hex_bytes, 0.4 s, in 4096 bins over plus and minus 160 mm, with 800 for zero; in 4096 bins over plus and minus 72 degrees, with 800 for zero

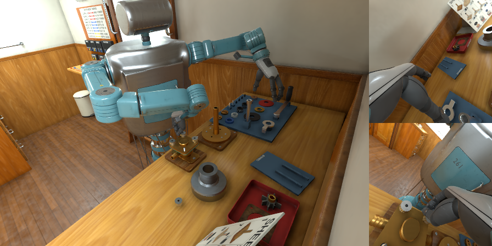R -58 461 649, -1 100 1, -57 -1 82, 0, tips 27 49 118, 23 53 124, 5 58 124. L 300 344 720, 0 100 0, -44 0 90, 96, tips 15 12 123, 24 -106 124, 6 -106 125. Base. Camera 1397, -5 54 84, 100 9 0

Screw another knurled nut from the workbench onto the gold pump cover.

7FB8017FD80080080099A79C63386682192B831810902841800800800800800800000800800800800800800800800800800800800
